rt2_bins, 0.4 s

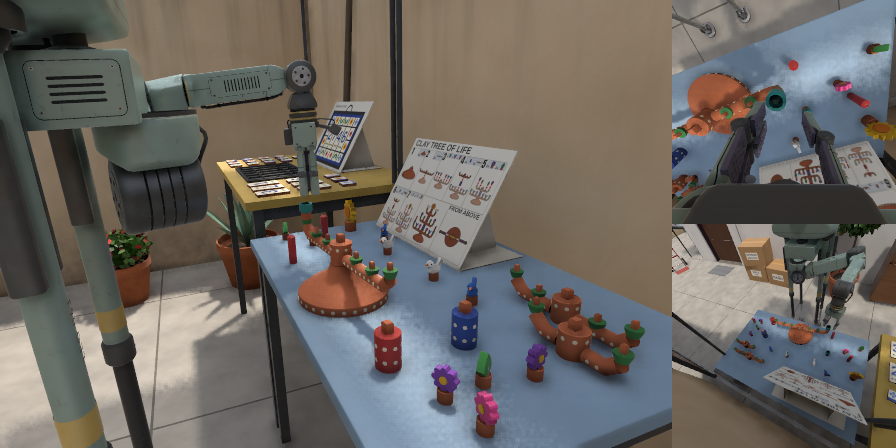R 539 327 204, 2 -1 -100, 31 95 -1, 47. Base. Camera 266 -641 408, 31 90 -29, 94 -34 -5

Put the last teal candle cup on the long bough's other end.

0 179 150 99 129 131 177 156 128 128 128
